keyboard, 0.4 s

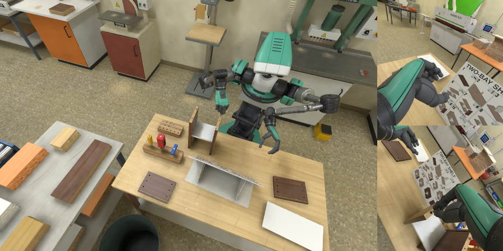R 227 856 760, -1 100 -1, 19 0 -98, 0, tips 15 40 125, 24 50 126, 7 55 126, -10 40 62, -21 40 56. L 464 932 546, -54 58 -60, -70 9 71, 42, tips 15 -18 124, 21 -75 126, 3 -75 125, -13 -76 122, -28 -78 109. Base. Camera 1209, 2 80 60, 100 -3 0

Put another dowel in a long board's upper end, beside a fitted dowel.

R> f14 w1 k2
